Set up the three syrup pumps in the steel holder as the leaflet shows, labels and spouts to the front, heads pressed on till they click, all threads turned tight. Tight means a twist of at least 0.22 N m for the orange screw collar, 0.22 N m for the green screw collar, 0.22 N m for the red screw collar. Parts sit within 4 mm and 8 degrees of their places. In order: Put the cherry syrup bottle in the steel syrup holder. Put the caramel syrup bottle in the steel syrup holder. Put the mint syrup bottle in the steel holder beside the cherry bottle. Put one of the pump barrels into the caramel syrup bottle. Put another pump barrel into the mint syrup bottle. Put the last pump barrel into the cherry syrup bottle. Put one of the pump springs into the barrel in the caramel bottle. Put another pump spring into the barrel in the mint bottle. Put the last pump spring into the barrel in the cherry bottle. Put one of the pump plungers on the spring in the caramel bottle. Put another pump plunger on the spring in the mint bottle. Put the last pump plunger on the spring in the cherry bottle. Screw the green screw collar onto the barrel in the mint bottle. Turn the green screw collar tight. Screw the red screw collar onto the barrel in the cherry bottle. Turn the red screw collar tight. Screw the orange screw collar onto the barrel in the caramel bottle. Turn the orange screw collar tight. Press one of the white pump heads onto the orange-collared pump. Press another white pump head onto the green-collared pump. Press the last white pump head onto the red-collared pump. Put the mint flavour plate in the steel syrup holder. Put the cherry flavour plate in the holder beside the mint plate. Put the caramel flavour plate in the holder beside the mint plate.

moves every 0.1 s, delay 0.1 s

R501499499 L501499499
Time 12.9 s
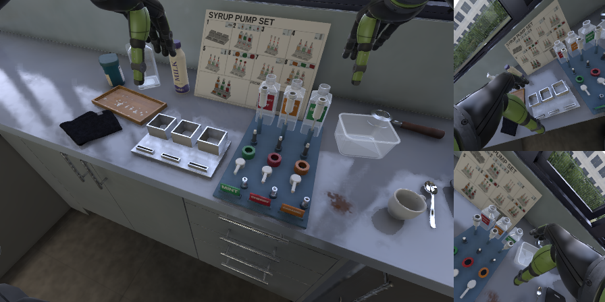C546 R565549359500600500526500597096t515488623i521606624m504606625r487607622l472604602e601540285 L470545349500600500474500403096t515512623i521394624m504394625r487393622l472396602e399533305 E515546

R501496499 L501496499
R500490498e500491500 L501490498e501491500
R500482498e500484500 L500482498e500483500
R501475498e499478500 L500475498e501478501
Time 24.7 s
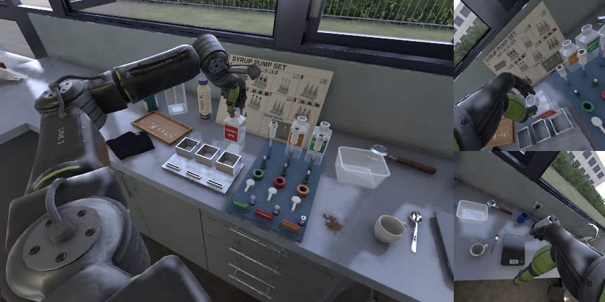C541 R625551303500600500574500567096t515488623i521606624m504606625r487607622l472604602e615542221 L505589396501600501454501411020t515471624i525436626m506436625r490458556l478458551e424554338 E548541

L494500486i497515495
Lt503479493i497513496m500509497
L500499499500500500500t503483495i497512497m501507498
hold
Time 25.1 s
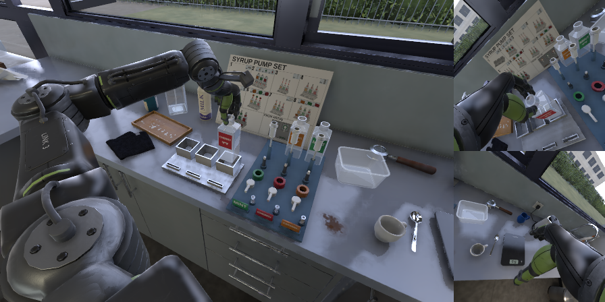C541 R625551303500600500574500567096t515488623i521606624m504606625r487607622l472604602e615542221 L503590391501600501454501411020t515471624i525435626m505436625r490457556l478458551e422554336 E548541

L500499498
Lt502483495i498511496m500507497
L499504498501501500500
L498509498501502500500
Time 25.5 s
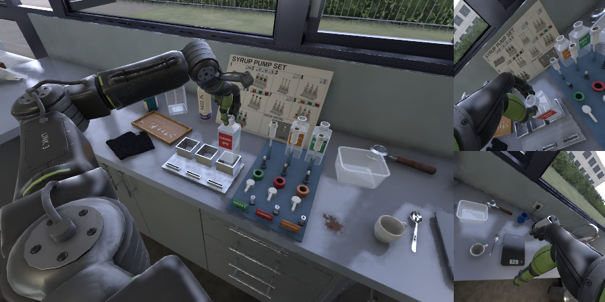C541 R625551303500600500574500567096t515488623i521606624m504606625r487607622l472604602e615542221 L503590391501600501454501411021t515472624i524436626m506436625r490457556l478458551e422554336 E548541

L498512498501502500500
L499514499t502480494i498512496m500508497
L500517499
L500518498
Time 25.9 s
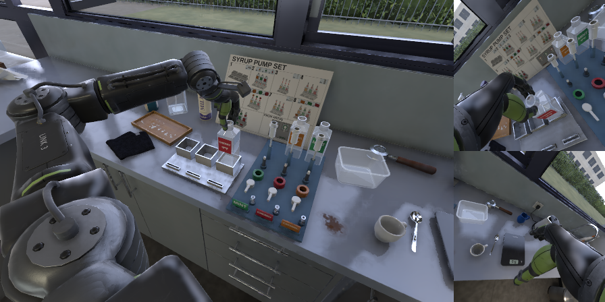C541 R625551303500600500574500567096t515488623i521606624m504606625r487607622l472604602e615542221 L503597391501600502452502413021t515472624i524436625m507436625r490457556l478458551e420554335 E548541

L500515498
L500509498
hold
L500500499
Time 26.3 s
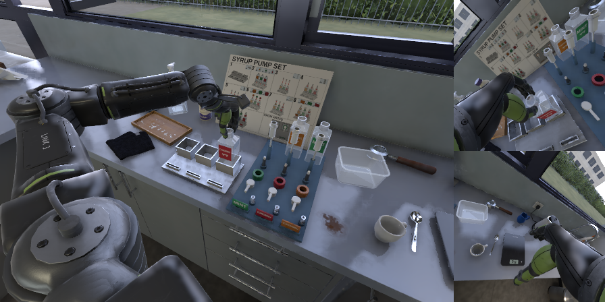C541 R625551303500600500574500567096t515488623i521606624m504606625r487607622l472604602e615542221 L503603391501600502452502413021t515472624i524436625m507436625r490457556l478458551e420555335 E548541

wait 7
Lt501490497i499506498m500504498
Lt501500500i500501500m500501500
L499499499t500502500i500498500m500498500
Lt500503500i500496500m500496500
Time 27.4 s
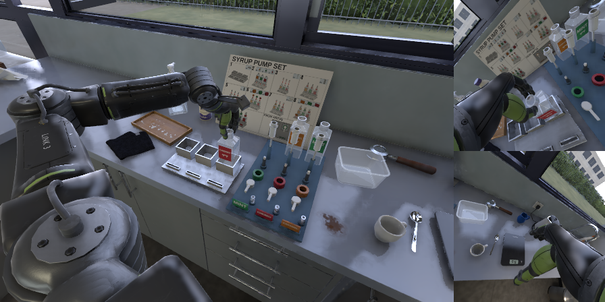C541 R625551303500600500574500567096t515488623i521606624m504606625r487607622l472604602e615542221 L503603391501600502452502413023t516474624i524435626m507436625r490457556l478458551e420555335 E548541

hold
Lt500502500
L500493498t500505500i500494500m500494500r500502503l500501503
L500482498m500494500r500503504
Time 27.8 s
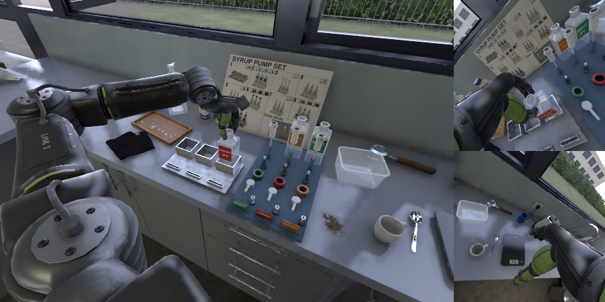C541 R625551303500600500574500567096t515488623i521606624m504606625r487607622l472604602e615542221 L502603391501600502452502412030t515476624i524431626m507432625r490457556l478458551e420555335 E548541

L505475500r500500505l501502506
L512475502r500501503l500501504
L524482506t500502500i500498500m499498500l500500503
Re499500502 L538492510500499500500r500500502l500500502e535497521
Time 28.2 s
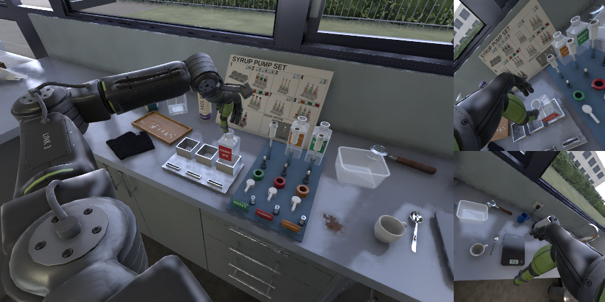C541 R625551303500600500574500567096t515488623i521606624m504606625r487607622l472604602e615542221 L506594392501600502452502412039t515480624i524426626m507426625r490459561l478460557e425554339 E548541

L547498513r500500502
L551498515r500500502
L551501514r500500502l501500501
L551500514500500500500r500500502
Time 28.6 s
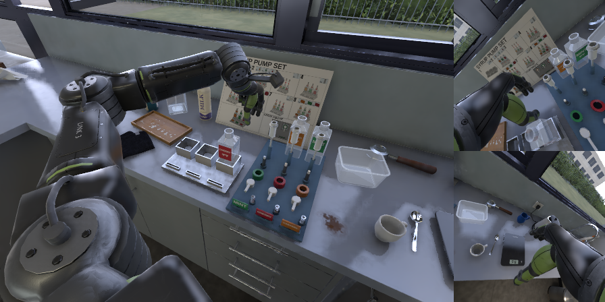C541 R625551303500600500574500567096t515488623i521606624m504606625r487607622l472604602e615542221 L526593399501600501452501412042t515482624i524424626m506425625r490460564l478460558e445553348 E548541

L550500515500499500500r500500502
L550500515500499500500l500501501
L550500514
L549499514
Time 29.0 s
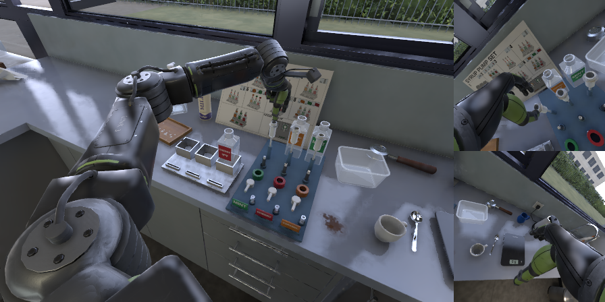C541 R625551303500600500574500567096t515488623i521606624m504606625r487607622l472604602e615542221 L548594406500600500453500412042t515482624i524424626m506425625r490460566l479461559e469553351 E548541

L542499512501499500500e555496494
L530500508
L517499504501500500500
L506499501
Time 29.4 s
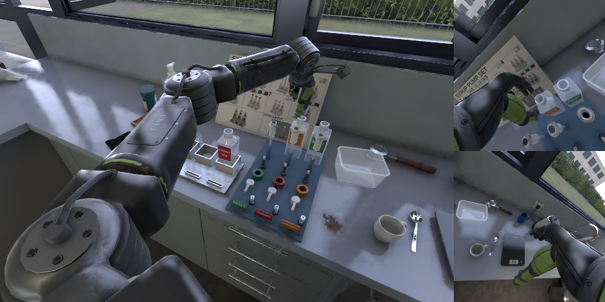C541 R625551303500600500574500567096t515488623i521606624m504606625r487607622l472604602e614542221 L564594411500600500454500411042t515482624i524424626m506425625r490460566l479461560e486552349 E548541

hold
hold
hold
L499506498
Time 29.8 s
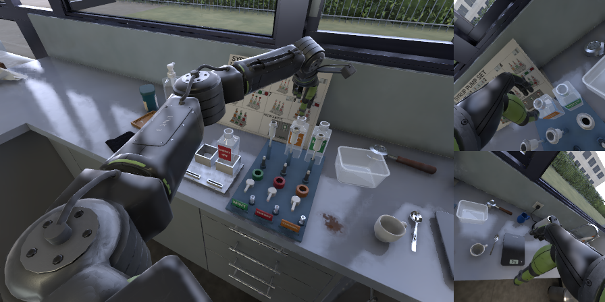C541 R625551303500600500574500567096t515488623i521606624m504606625r487607622l472604602e615542221 L565594411500600500453500412042t515482624i524424626m506425625r490460566l479461560e487552349 E548541

L500513498
L500518499
L500519499t500495500i500507500m500505500
L499515498t500489500i500513500m500511500
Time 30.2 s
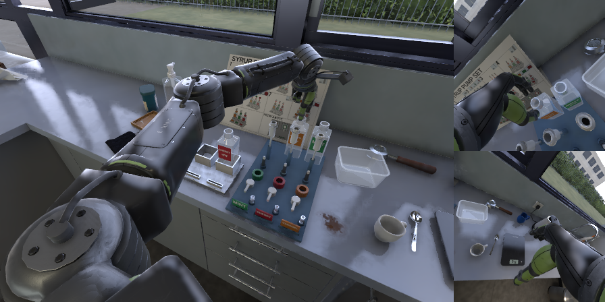C541 R625551303500600500574500567096t515488623i521606624m504606625r487607622l472604602e614542221 L565601411500600500453500412042t515482624i524425626m506425625r490460566l479461560e487555349 E548541

L499509498t500489500i500513500m500512500
L499504498t500490500i499506500m500507500
Lt500502500i499501499m500505500
Lt501489497i498508498m500505498r500500499l500499499
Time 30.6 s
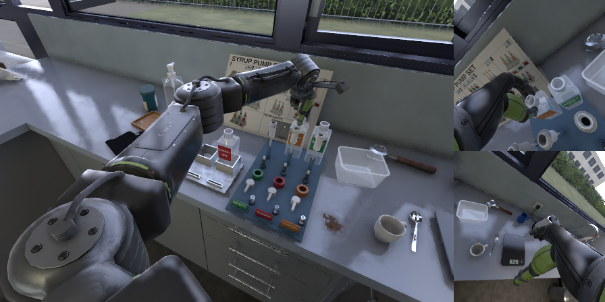C541 R625551303500600500574500567096t515488623i521606624m504606625r487607622l472604602e615542221 L565604411500600500454500411023t515474625i524435626m506435626r490460566l479461560e487557349 E548541

Lt502475491i498515495m500511495r500500497l501500497
L500499498t504464485i498519493m500514492
L499490498t504466486r500500497l501499497
L497479499t504466486i496519493m499515493r500500497l501499497
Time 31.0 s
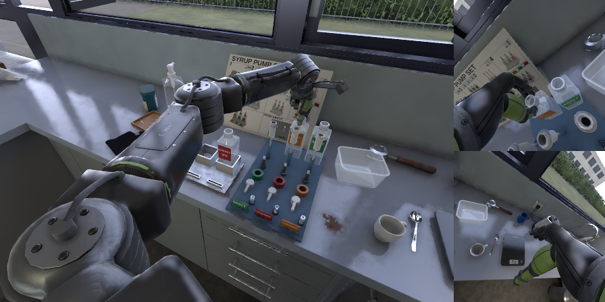C541 R625551303500600500574500567096t515488623i521606624m504606625r487607622l472604602e614542221 L565604411500600500454500411020t515472624i525437625m506437624r490460563l479461557e487556349 E548541

L488471502t504474491i496515495m499512496
L478472506t504479493i497513496m499509497r500500497l500500498
L464479511t504480494i498513496m500508497l500500498e475492504
L454488514t503482495i498512497r500499497l500500498e468495505
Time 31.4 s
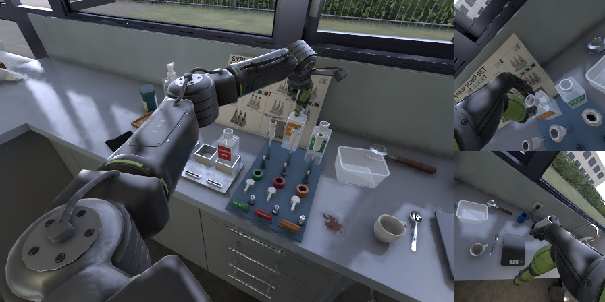C541 R625551303500600500574500567096t515488623i521606624m504606625r487607622l472604602e614542221 L558594414500600500453500412021t515472624i525436626m506437625r490460560l479460554e479552351 E548541

L448492515i497512496l500499498e464498504
L448493511t502483495m500507497
L448495506i498510497m500506498r499499498l500499499
L448496501l500499499
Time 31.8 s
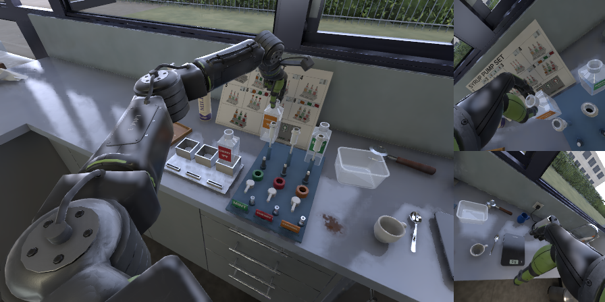C541 R625552303500600500574500567096t515488623i521606624m504606625r487607622l472604602e615542221 L536592420500600500454500411021t515473624i524437626m506437625r490459557l479459552e461553351 E548541

L447497497t503482495i499511497r499499499
L447497494m500507497r500498499
L446498492500500500500
L447498491t502481494i497512496m500508496
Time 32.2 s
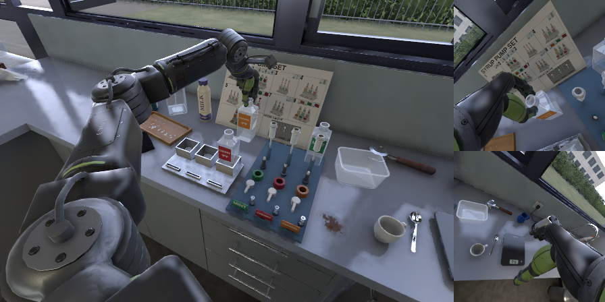C541 R625552303500600500574500567096t515488623i521606624m504606625r487607622l472604602e615542221 L513591419500600501454501411021t515473624i525436626m506437625r490457556l478458551e441554346 E548541

L448499490t502482495i497511496m500507497
L448499490
L448498490500500500500t502481495
L448498490
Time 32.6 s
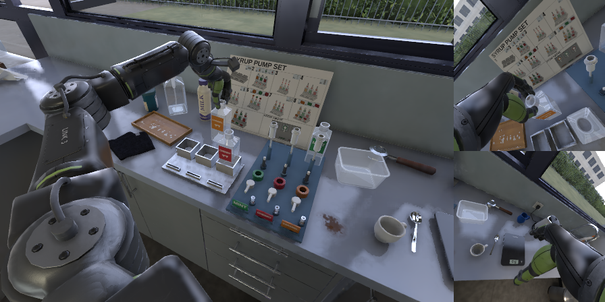C541 R625552303500600500574500567096t515488623i521606624m504606625r487607622l472604602e615542221 L491591415500600501454501411021t515473624i524436626m506437625r490457556l478458551e424554338 E548541

L449499490t503480494i498512496m499507497
L451499491e473501478
L461499493e480502483
L475498494e488502489
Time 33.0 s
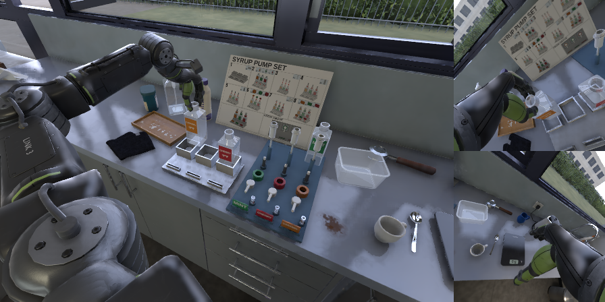C541 R625551303500600500574500567096t515488623i521606624m504606625r487607622l472604602e615542221 L470590412500600501454501411021t515473624i524436626m506437625r490457556l478458551e413553328 E548541

L488497497e495500496
L497499498e499501499
hold
hold
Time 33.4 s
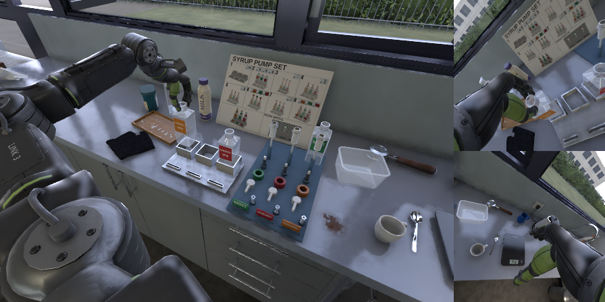C541 R625551303500600500574500567096t515488623i521606624m504606625r487607622l472604602e615542221 L465590411500600501454501411021t515473624i524436626m505437625r490457556l478458551e411553327 E548541

L499503498500501499500
L498508498499502498500
L498512498
L500514499t502479494
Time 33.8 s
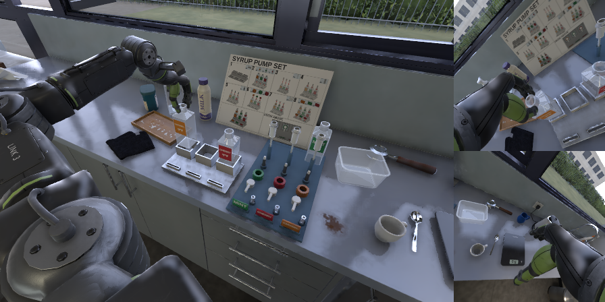C541 R625551303500600500574500567096t515488623i521606624m504606625r487607622l472604602e615542221 L465593411502600500452501412021t515473624i524436626m505437625r490457556l478458551e411553326 E548541

L500517499
L500518498
L500514498
L500508498
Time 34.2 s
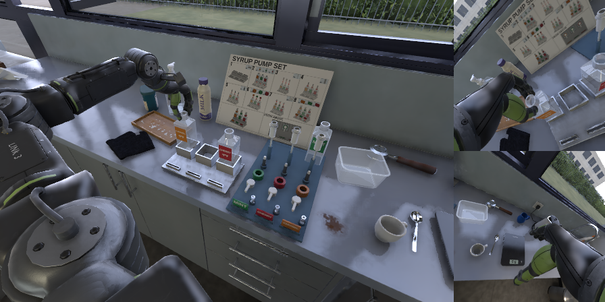C541 R625551303500600500574500567096t515488623i521606624m504606625r487607622l472604602e615542221 L465601411502600500452500412021t515473624i524436626m505437625r490457556l478458551e410553326 E548541

hold
L500500498
Lt502480494m500507498
hold
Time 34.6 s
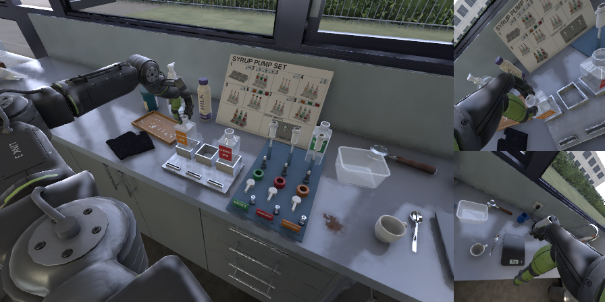C541 R625551303500600500574500567096t515488623i521606624m504606625r487607622l472604602e615542221 L465603411502600500452501412021t515473624i524436626m505437625r490457556l478458551e410553326 E548541

L500498499t501485496i499509497m500505498
Lt501495499i500503499m500502499
Lt500501500i500499500m500499500
Lt500503500i499497500m500497500
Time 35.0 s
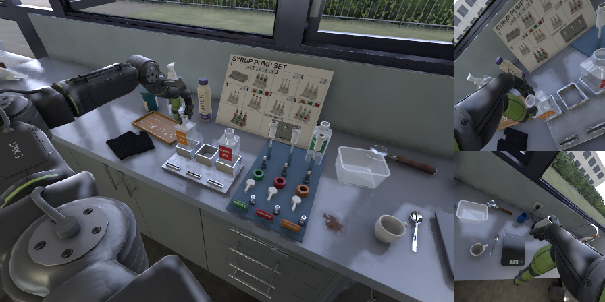C541 R625551303500600500574500567096t515488623i521606624m504606625r487607622l472604602e615542221 L465603411502600500452501412022t515473624i524436626m505436625r490457556l478458551e410553326 E548541

Lt500503500i499497500m500497500
hold
Lt500501500i500497500m500498500r500501501l500501501
Lt500499500r500501502
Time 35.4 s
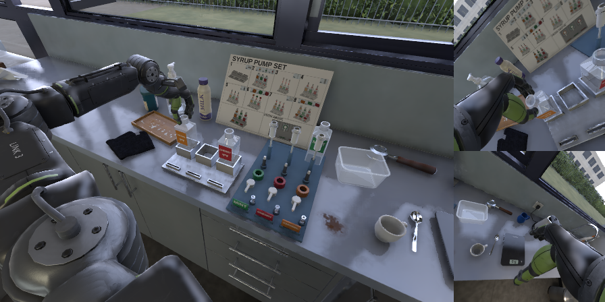C541 R625551303500600500574500567096t515488623i521606624m504606625r487607622l472604602e615542221 L465603411502600500452501412029t515476624i523432626m505433625r490457556l478458551e410553326 E548541

L500497498t500504500i500494500m501493500r500502506l501502505
L500487498r500501504l501501504
L501477498r500501506l501502504
L510475498r500501505l500501504
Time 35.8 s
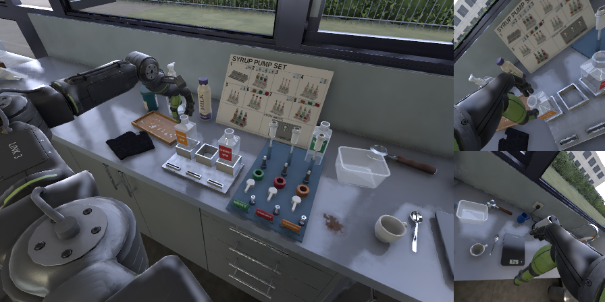C541 R625551303500600500574500567096t515488623i521606624m504606625r487607622l472604602e615542221 L465598411502600500452501412038t515480624i523426626m506427625r490459561l479461556e410553326 E548541

L521478497t500502500i500498500m500498500
L536487496
L549495495r500500501
L555499494l500500501
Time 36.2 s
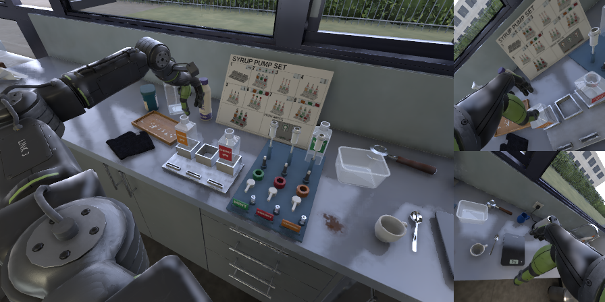C541 R626551303500600500574500567096t515488623i521606624m504606625r487607622l472604602e615542221 L479593410502600500452501412042t515481624i524424626m506425625r490460565l478461559e417553332 E548541

L555499494
L554499494500499501500
Re499500502 L555499494e535498522
L556499494
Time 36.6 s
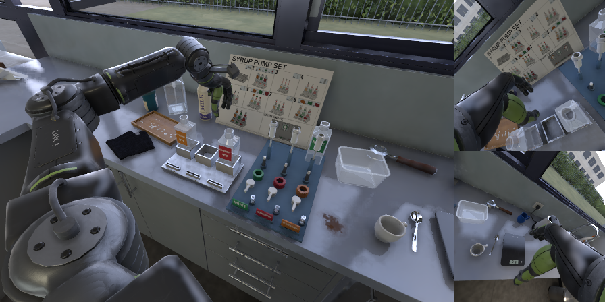C541 R625551303500600500574500567096t515488623i521606624m504606625r487607622l472604602e615542221 L503593408501600499453500412042t515482624i524424626m506425625r490460566l478461560e430554341 E548541

L555498494501500500500
L555499494
L555499494
L555499494
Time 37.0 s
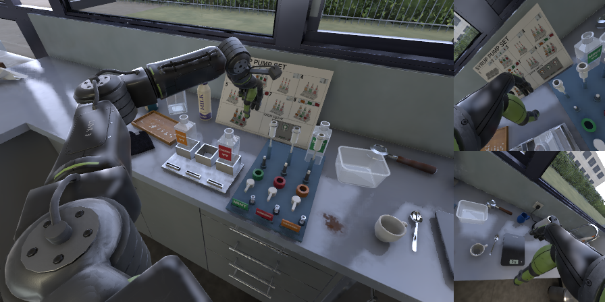C541 R625551303500600500574500567096t515488623i521606624m504606625r487607622l472604602e615542221 L527593406501600500453500412042t515482624i524424626m506425625r490460566l478461560e447553348 E548541

L554499494
L555499494
L555499494
L555499494501499501500
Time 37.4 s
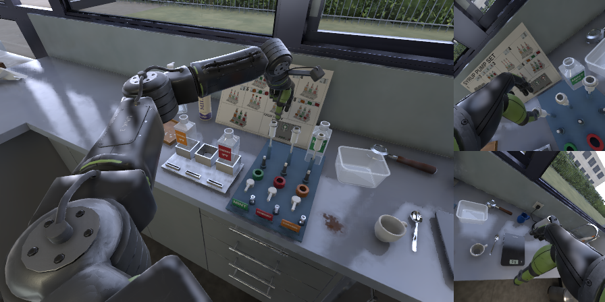C541 R625551303500600500574500567096t515488623i521606624m504606625r487607622l472604602e615542221 L551593405501600499453500412042t515482624i524424626m506425625r490460566l478461560e468553351 E548541

L555499494
L554499494
L550498494e558494485
L540498495
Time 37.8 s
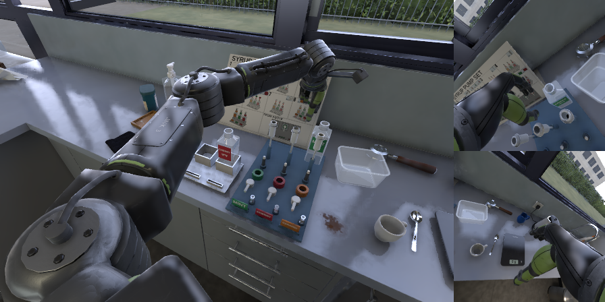C541 R625551303500600500574500567096t515488623i521606624m504606625r487607622l472604602e614542221 L574595403499600499453499412042t515482624i524424626m506425625r490460566l478461560e493552347 E548541

L527498496
L512499497
L503498499
L498498500
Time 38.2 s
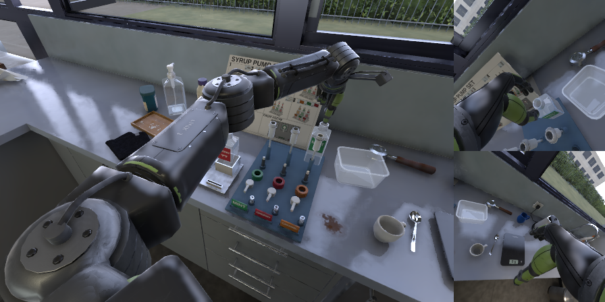C541 R625552303500600500574500567096t515488623i521606624m504606625r487607622l472604602e614542221 L581595402499600500453500411042t515482624i524424626m506425625r490460566l478461560e501551344 E548541

hold
L499500498
L500505499
L500512499
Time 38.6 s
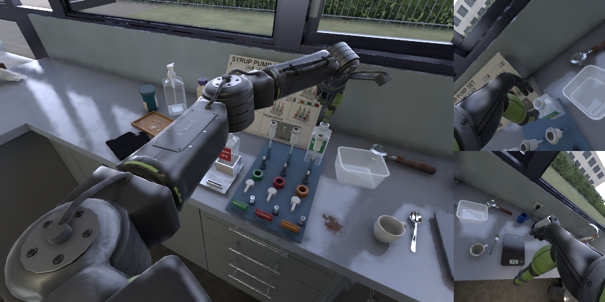C541 R625551303500600500574500567096t515488623i521606624m504606625r487607622l472604602e614542221 L581596403500600500453500412042t515482624i524424626m506425625r490460566l478461560e502552344 E548541

L499517498
L498519498t500494500i500507500m500506500
L498516499t500488500i500513500m500512500
L499511499t500488500i500513500m500512500
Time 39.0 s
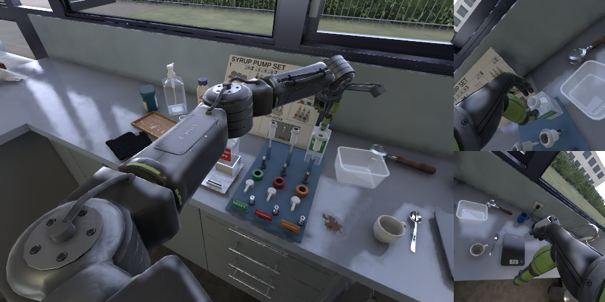C541 R625551303500600500574500567096t515488623i521606624m504606625r487607622l472604602e614542221 L581604403500600500453500412031t515476624i524431626m506430625r490460566l478461560e501556344 E548541

Lt500491500i500507499m500505500
Lt501499500
L499500498t502486495i499508497m500505497r500500499l501499499
Lt504474490i498514495m499512494r500500497l501499497
